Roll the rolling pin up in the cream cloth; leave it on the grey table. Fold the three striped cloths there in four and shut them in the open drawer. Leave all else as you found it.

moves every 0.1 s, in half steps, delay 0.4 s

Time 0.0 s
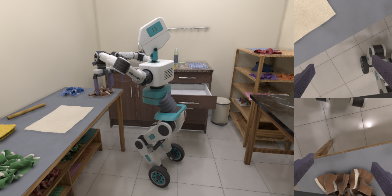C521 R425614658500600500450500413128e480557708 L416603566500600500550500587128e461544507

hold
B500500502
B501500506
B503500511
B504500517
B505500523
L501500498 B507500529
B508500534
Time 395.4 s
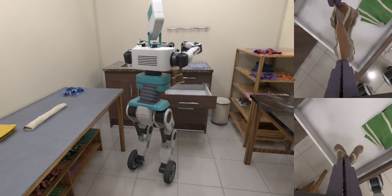C521 R589599733487599507557514419003e608536654 L560599713505598520558514420002e483532718

R514534524509522502500 L503536551506522502500
R516534525509522502500 L505536552508522503500
R516536525507522501500 L506534551508522503500
R513536526507522501500 L506534551507522501500
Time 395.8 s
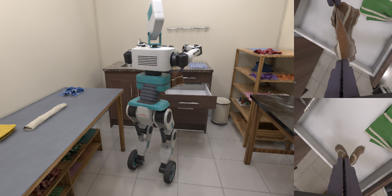C521 R592606739486598514544518412003e609540655 L560606723505597523545519413002e482536719

R511536524507522501500 L506534551507524501500
R511534524508524499500 L506536551509524502500e500518503
R511536524508524499500 L507536552509522502500e502516501
R511536524508522499500 L507536552507522501500e502518501
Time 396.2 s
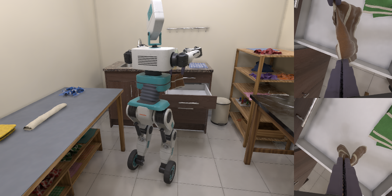C521 R595615745489597522527524407003e609545655 L561615736508596527527524407002e482541720

R511536524507522501500 L507534552507524501500
R511534524508524499500 L509534553507524501500
R509534525508524499500 L509534553508524499500
R509536525507524498500 L510536551508524499500
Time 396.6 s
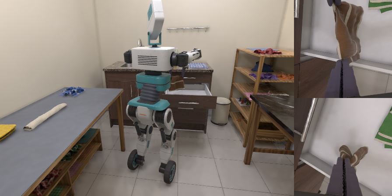C521 R598623750493595529510530405003e608549656 L563623747511595531510529405002e481545721

R508532522507524498500 L510534549508522499500
R504520514506514499500 L506520528506514499500
L503504510503504500500
L500498500
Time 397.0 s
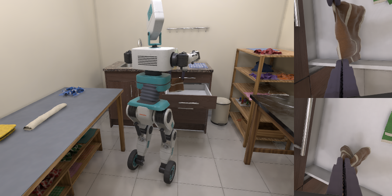C521 R600631755499594535493535407003e606553658 L565631759517593533493534406002e482551721

hold
hold
hold
hold
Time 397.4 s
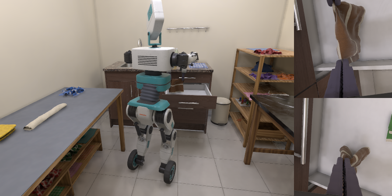C521 R601634758502592538485538409003e603556659 L566634764520592534485537408002e482555720

hold
hold
hold
L500500500
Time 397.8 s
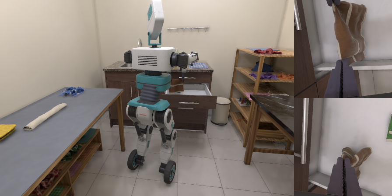C521 R601634758502592538486538409003e603556659 L566634764520592534485537408002e482555720

hold
hold
hold
hold
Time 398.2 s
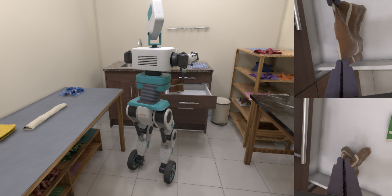C521 R601634758502592538486538409003e603556659 L566634764520592534485537408002e482554720

hold
hold
hold
hold
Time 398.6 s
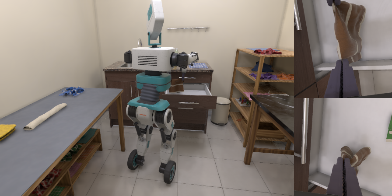C521 R601634758502592538486538409003e603556659 L566634764520592534485537408002e482555720

hold
hold
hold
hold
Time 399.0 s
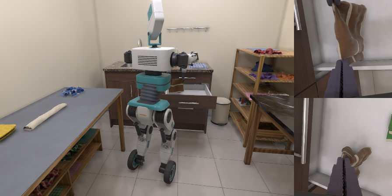C521 R601634758502592538486538409003e603556659 L566634764520592534485537408002e482555720

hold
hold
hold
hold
